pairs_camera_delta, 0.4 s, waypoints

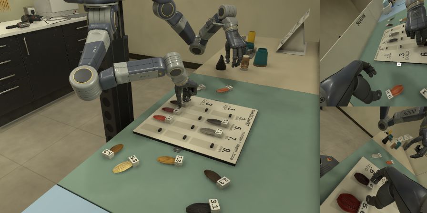R 98 -22 1043, 4 86 51, 49 -46 74, 42, tips 15 19 125, 24 77 126, 6 76 126, -10 41 66, -21 39 60. L 334 -208 1146, 2 88 48, -26 -45 85, 46, tips 15 -16 124, 24 -77 125, 6 -77 126, -10 -41 66, -22 -39 59. Base. Camera 524, -2 -88 -48

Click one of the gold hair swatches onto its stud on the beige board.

R: position x=-48 y=-11 z=-19 rotation rx=-2.6 ry=-8.5 rz=-2.9 grip=+5 thumb thumb_x=+0 thumb_y=-3 thumb_z=+0 index index_x=+0 index_y=+2 index_z=-1 middle middle_x=+0 middle_y=+2 middle_z=+0 little little_x=+0 little_y=+0 little_z=+0 | L: position x=+1 y=+0 z=+0 thumb thumb_x=+0 thumb_y=+0 thumb_z=+0 index index_x=+0 index_y=+0 index_z=+0 middle middle_x=+0 middle_y=-1 middle_z=+0 little little_x=+1 little_y=+0 little_z=+0 | base forward=+0 left=+0 turn_left=+0.0
